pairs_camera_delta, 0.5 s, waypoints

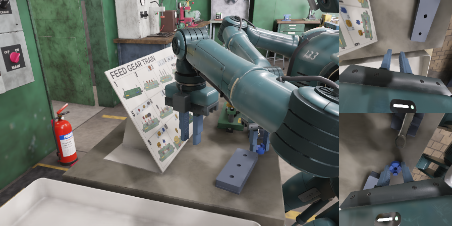R 264 101 772, 2 92 39, 98 -10 19, 30. L 49 55 604, 3 92 39, 78 23 -59, 22. Base. Camera 1274, -2 -92 -39

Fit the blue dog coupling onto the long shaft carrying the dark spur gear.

R: position x=-3 y=-70 z=+19 rotation rx=+0.0 ry=+13.0 rz=+5.5 grip=-30 | base forward=+0 left=+0 turn_left=+0.0
